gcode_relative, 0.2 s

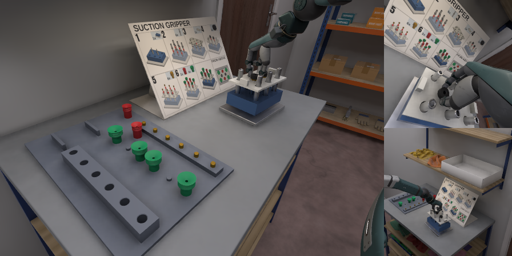R 558 -135 138, 0 0 -100, 96 -29 0, 9, tips 9 29 125, 21 62 126, 6 45 70. Base. Camera 224 507 365, 57 -62 -54, -71 -70 5

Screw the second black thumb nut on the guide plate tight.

G91 G1 X0.0 Y0.0 Z0.0 A0.0 B0.0 C0.0 S0.0
M100 (thumb) 1.3 0.3 -1.0
M100 (index) -1.5 0.3 0.0
